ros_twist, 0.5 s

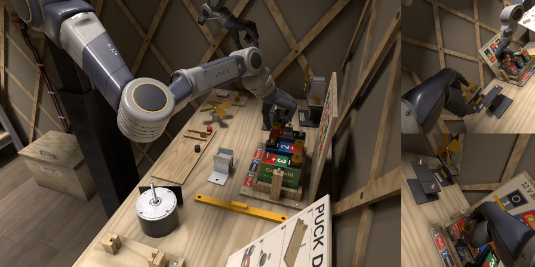R 518 67 133, 0 -1 -100, 84 54 -1, 16, tips 15 25 124, 15 68 125, 7 43 68, -10 41 59, -22 40 53. L 364 346 260, 48 -21 -85, -78 35 -52, 31, tips 15 -15 125, 15 -78 125, 6 -43 74, -10 -41 66, -22 -39 59. Base. Camera 579 -625 574, -34 75 -57, 92 38 -5

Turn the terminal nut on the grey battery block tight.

right_twist: {linear: {x: 0.001, y: 0.000, z: 0.000}, angular: {x: 0.00, y: 0.01, z: 1.45}}
right_gripper: {position: 0.015}
right_thumb: {thumb_x: 0.000, thumb_y: 0.000, thumb_z: 0.000}
right_index: {index_x: 0.000, index_y: 0.000, index_z: 0.000}
right_middle: {middle_x: 0.000, middle_y: 0.000, middle_z: 0.003}
right_ring: {ring_x: 0.000, ring_y: -0.002, ring_z: 0.011}
right_little: {little_x: 0.000, little_y: 0.000, little_z: 0.006}
left_twist: {linear: {x: 0.000, y: 0.000, z: 0.000}, angular: {x: 0.00, y: 0.00, z: 0.00}}
left_gripper: {position: 0.030}
left_thumb: {thumb_x: 0.000, thumb_y: 0.000, thumb_z: 0.000}
left_index: {index_x: 0.000, index_y: 0.000, index_z: 0.000}
left_middle: {middle_x: 0.000, middle_y: 0.000, middle_z: 0.000}
left_ring: {ring_x: 0.000, ring_y: 0.000, ring_z: 0.000}
left_little: {little_x: 0.000, little_y: 0.000, little_z: 0.000}
cmd_vel: {linear: {x: 0.000, y: 0.000}, angular: {z: 0.000}}
